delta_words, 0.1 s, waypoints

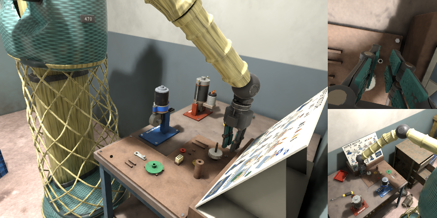R 279 436 635, 0 100 0, 66 0 -75, 20. Base. Camera 490, 3 43 90, 100 -6 0

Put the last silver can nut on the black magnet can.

R right 4 down 30 away 2 cw 2 B500500499
